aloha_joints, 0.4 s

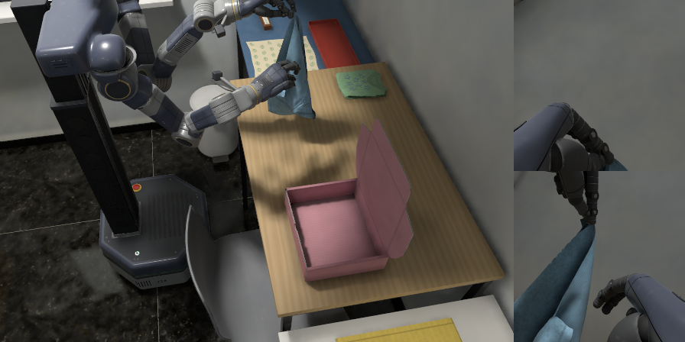R joints -2 36 38 111 52 -87 -30, 544 -225 1155, 60 51 -62, 65 14 75, 52, tips 15 13 124, 23 80 125, 6 81 125, -10 40 66, -22 39 59. L joints -71 62 32 89 -62 -38 16, 569 -138 1311, 88 -18 -43, -44 0 -90, 0, tips 13 -47 123, 22 -41 122, 6 -53 127, -10 -43 56, -22 -42 51. Torso joints 602. Base. Camera 296 -1223 1996, 10 62 -78, 98 -17 -1
[-1.248, 1.082, 0.563, 1.562, -1.075, -0.656, 0.279, 0.00, 0.013, -0.047, 0.123, 0.022, -0.041, 0.122, 0.006, -0.053, 0.127, -0.010, -0.043, 0.056, -0.022, -0.042, 0.051, -0.041, 0.625, 0.672, 1.932, 0.907, -1.520, -0.520, 0.54, 0.015, 0.013, 0.124, 0.023, 0.080, 0.125, 0.006, 0.081, 0.125, -0.010, 0.040, 0.066, -0.022, 0.039, 0.059, 0.602, 0.000, 0.000, 0.000]

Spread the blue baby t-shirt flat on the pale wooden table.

[-1.248, 1.081, 0.562, 1.562, -1.074, -0.656, 0.279, 0.00, 0.021, -0.083, 0.100, 0.015, -0.027, 0.113, 0.004, -0.029, 0.111, -0.010, -0.043, 0.056, -0.021, -0.042, 0.051, -0.042, 0.625, 0.672, 1.932, 0.907, -1.520, -0.520, 0.54, 0.015, 0.013, 0.124, 0.023, 0.080, 0.125, 0.006, 0.081, 0.125, -0.010, 0.040, 0.066, -0.021, 0.039, 0.059, 0.602, 0.000, 0.000, 0.000]
